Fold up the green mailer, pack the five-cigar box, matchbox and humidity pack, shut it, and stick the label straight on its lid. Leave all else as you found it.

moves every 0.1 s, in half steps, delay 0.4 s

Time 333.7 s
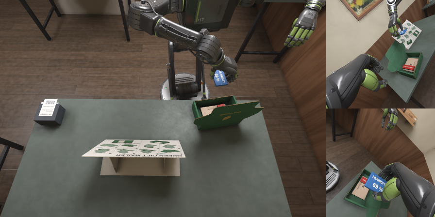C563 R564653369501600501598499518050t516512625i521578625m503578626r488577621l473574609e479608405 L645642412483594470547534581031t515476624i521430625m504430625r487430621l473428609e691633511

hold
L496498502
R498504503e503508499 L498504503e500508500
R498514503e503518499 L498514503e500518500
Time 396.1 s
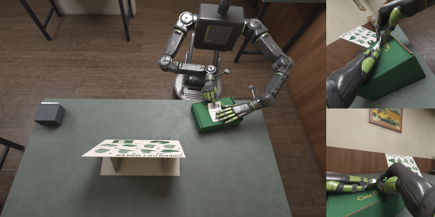C563 R576719372522548415448432448000t514543623i520551625m506545563r490543556l478542551e505722449 L600738360468594490591533525033t555396574i527353592m505342596r482351593l460377585e681702429

R501494496548500511500 L505516503i501505507m499507509r501507509
R501494496547500512500e523452477 Li501506507m500508509r501508509
R502496497544500510500t507510496i499488495 Li500507508m500510511r501508509
R500496500529500507500t502504499i499496499 Lr501508509l501502501
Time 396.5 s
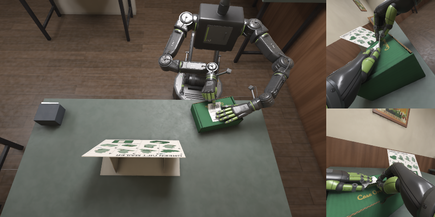C563 R576720371519564425451440436000t514544623i520551625m506545563r490543556l478542551e505718447 L599739360467594490591534524034t555396574i527353592m504342596r482351592l460375583e681703429

R497498501515498503500t500499500i500501500 Li500507508r500508510l500501501
R494498501506500502500t501497500i501503500 Li500507508m499508510r500508510
R493498503504500501500t502501500i501500500 Li500508509m499509510r500507509
R494496501t501500500i500501500 Li500508509m499510511
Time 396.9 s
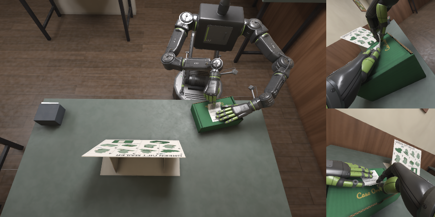C563 R576719371513586450455460420000t513543624i519551625m506545563r490543556l478542551e510709443 L599738360467594490591535524032t555396574i527354594m505344598r482353594l460377584e681702429

R494494501503500499500t501496500i500505500m500500501r500499501l500500501 Li500508509m499511512r500509509
R494494501504502501500t501489499i499513499m500499505r500498503l500498504 Li500508509m499511512r501511510
R494492501503500502500t501487499i497513499m500498507r500499503l500499503 Li500508509m499511512r501510509
R498492503502500501500t500488499i496507500m500499507r500498506l501498505 Lr500508507
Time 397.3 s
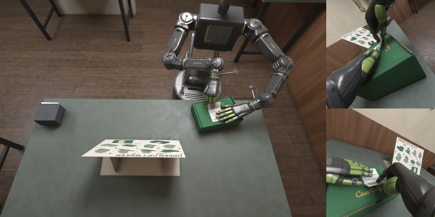C563 R575720371512589455456464417000t514540624i520553626m506545563r490543556l478542551e511708442 L599738360467594490590535524031t555396574i527355595m505344599r482353596l460377585e681702429

Rt499490500m500500506r500499505l501500503 Li499507507r499507507
R501492510t499492500m500501504r500499505l500500503 Lm498509509r499506507
R498488518i499500500m500500502r500500502l501499503 Li498506506
R494484520498500499500t500500501m500500502r500500502 Li498507506r499507507
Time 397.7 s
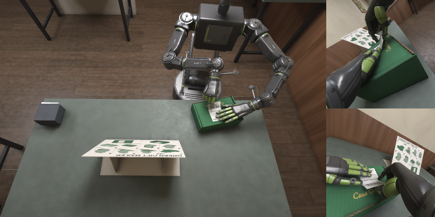C563 R574720371510590458456466417010t516529623i517566625m506543570r490541560l478540555e511707442 L599738360466593489590536524030t555396574i528357598m505346602r483356598l460377585e681703429

R494482516498500499500t500501501i499499500m500500501 Lm498510510r499507507
R494470516496500499500t500507500i500494499m500500499r500500499l500501500
R496462517494500498500t500502500i500498500m500501500r500500501 Li498507507r499506506
R498474511t500502500i500502500r500500501l500500501 Li498508508
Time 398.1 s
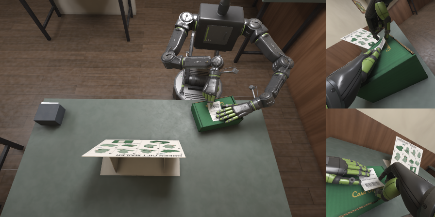C563 R573718373511590457456466417017t515522623i516566625m506543573r490540565l479539559e510706442 L599738361466593489590536523029t555396574i527357597m505346602r483355598l460377585e681703430

R498490503m500500501r500500501 Lm498510510
Li498507508
hold
Li499506507r500505506
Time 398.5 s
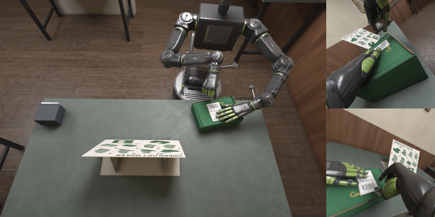C563 R572711377512588454456464418012t515527624i515563625m506543573r490540566l479540559e508705443 L599737361466593489590536523029t555396574i527358597m505346602r482356598l460377585e681703429

Li499506506
R501502498 Li499505506
Li499505505m498511510r499505505
R501502498
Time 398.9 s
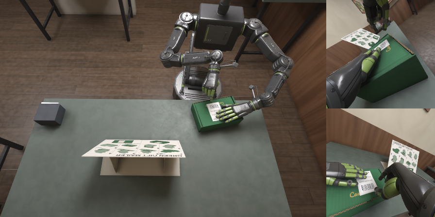C563 R572711377512588455456464418013t515527624i515566625m506543574r490540566l479539560e508704443 L599737361466593489590536523029t555396574i527357598m505347602r482356598l460377585e681703429

Lr499504505
Lr500505505
Lr500504504
R479490491499490502500t500499500i500502500e473492511 L503512499i499504504r499503503
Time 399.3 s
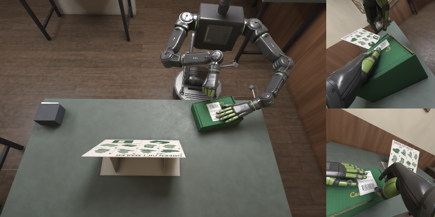C563 R572711377512588455456464418013t515527624i515566625m506543574r490540566l479539560e508704442 L599737361465593489590536523029t555396574i527357598m505347602r482356598l460377585e681703429

R444474479497474505500e430486533 L498488499i499504503r499504504
R415462472496462507500t500497500i500503500e409486550 L493474514i499504502m498510509
R409458471494458506500t500498500e412488556 L487474542m498509508r500501500
R411456472493458507500t500497500i500503500 L489488553i500499497m499505505r501497496
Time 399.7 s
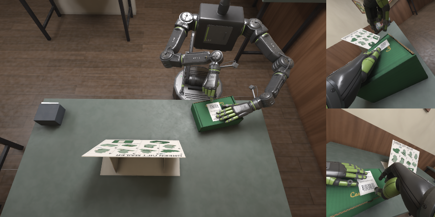C563 R572711376512588455457464417013t515527624i515566625m506543574r490540566l479539560e508705442 L599737361465593490590536523028t555396574i527358599m504347602r482356598l460377585e681703429

R411456474493458507500 L498512539i501495495m500503502r501496496e517494507
R411456472493458507500t500497500i499503500 L504528519i501495495m501500500r500497497e510508507
R410458469494458506500 L506542509i501496497m502500500e502516501
R432464476492468504500 L506542506m503502502
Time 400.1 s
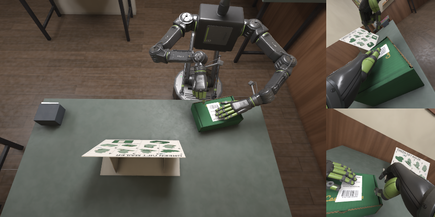C563 R555704369520588456483459410017t515524624i515569625m506543574r490540566l479539560e492702451 L597733366470595491592532525021t555396574i526363602m502357611r482359602l460377585e683699430

R469484489 Lm504504505
L497508505i500501500m504505506r500501502
R502502501 L492482502i500501500m505505507
L487466516i500502502m506506507r501503504
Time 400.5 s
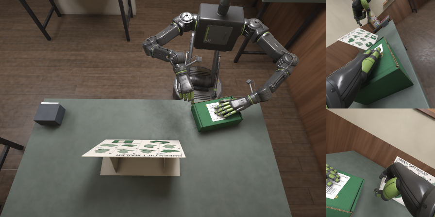C563 R537695362528587459512455412021t515522624i515572625m506543574r490540566l479539560e481698461 L598737369468594490591533526030t555396574i527356596m500346600r482354596l460377585e687699432

L482466541m506505506
L491484547m502500500r500501500
R502496504 L499512531m499497497
L504530515m498496496e507510504
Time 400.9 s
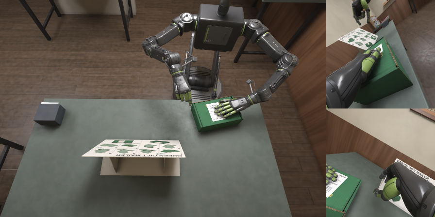C563 R535694361529587459515454413022t515521624i515572625m506543574r490540566l479539560e480698461 L597735370469595491591532525029t555396574i527356596m504349605r482355597l460377585e687698432

L506540506e502512501
L505532503r500501501
L505524503m499501500r500501502
L501504503m499502502r500501502
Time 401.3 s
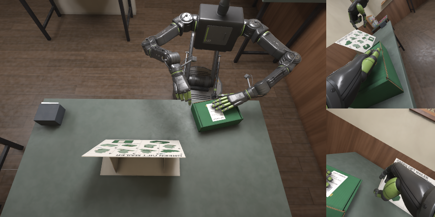C563 R534694362529586459515453413022t515521624i515572625m506543574r490540566l479539560e480698462 L595735377471595492592531525028t555396574i527357597m506348604r482356598l460377585e689697433

L499476502m499504505l501501501
L506454506503498495500i500503504m499505507r500504505
L522442517502492497500m500503504
L548444532502486494500i501500500m500501501r500501502
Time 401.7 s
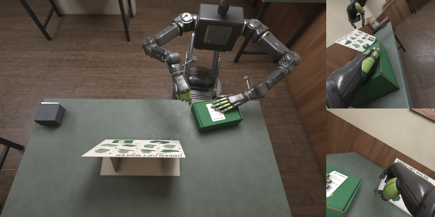C563 R535694362529587459515453413022t515521624i515572625m506543574r490540566l479539560e480698461 L596738377468594490591533525032t555396574i527354594m505343597r482352594l460377584e690699434

L571450545502482494500i500500499
L584456551503478495500m500499499r500500499e572466565
L587458553503478495500e569470573
L587458553504478493500i500499500
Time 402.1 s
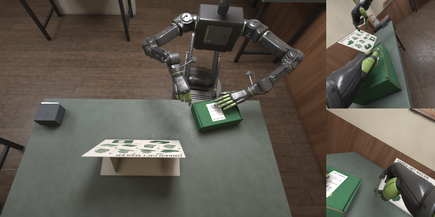C563 R535694361529587459515454413022t515521624i515572625m506543574r490540566l479539560e480698461 L599730380471595491591530529029t555396574i527357598m504347603r482356598l460378585e693694436

L588460556504476493500r500501500
L588456556503476492500r500501500
L589456554503478492500r500497496
L567466540503484495500
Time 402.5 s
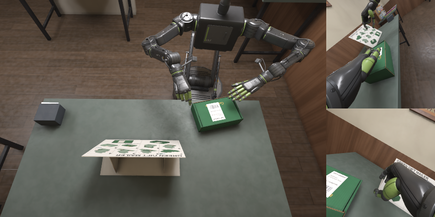C563 R535694362529587459515453413022t515521624i515572625m506543574r490540566l479539560e480697462 L617720391476596488586526544029t555396574i527357597m504346602r482357601l461378585e707687450

L530484520502492497500
L507496504501498498500
hold
hold
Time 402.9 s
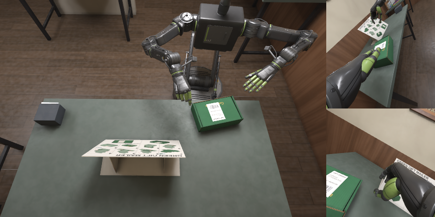C563 R535694362529587459515453413022t515521624i515572625m506543574r490540566l479539560e480697461 L638711403483598487577522560030t555396574i527356597m504346602r483359603l461378585e720687471

hold
hold
R498496506
R498496506
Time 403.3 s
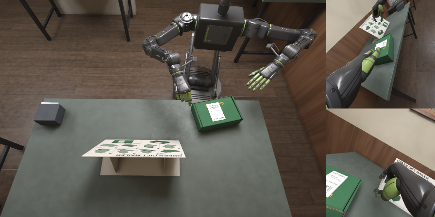C563 R535694361529587459515454413022t515521624i515572625m506543574r490540566l479539560e480697461 L639711404484598487577521561030t555396574i527356597m504346602r483359602l461378585e721687472

R499496504
hold
hold
hold
hold
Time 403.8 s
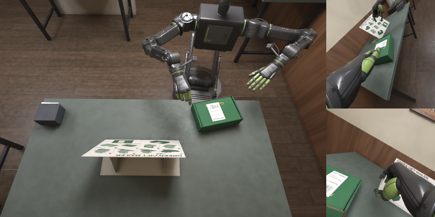C563 R535694362529587459515453413022t515521624i515572625m506543574r490540566l479539560e480697462 L639711404484598487577521560030t555396574i527356597m504346602r483359602l461378585e721687472

hold
hold
hold
hold
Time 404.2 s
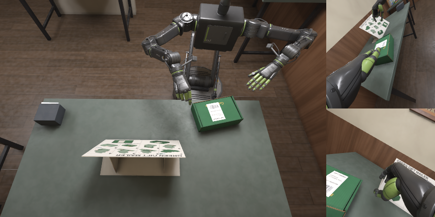C563 R535694362529587459515453413022t515521624i515572625m506543574r490540566l479539560e480697462 L639711404484598487577521560030t555396574i527356597m504346602r483359602l461378585e721687472

hold
hold
hold
hold
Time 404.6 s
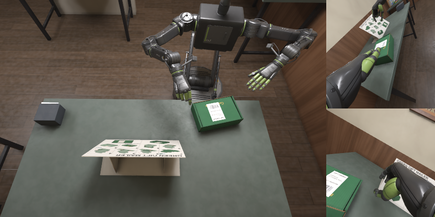C563 R535694362529587459515453413022t515521624i515572625m506543574r490540566l479539560e480697462 L639711404484598487577521560030t555396574i527356597m504346602r483359602l461378585e721687472

done
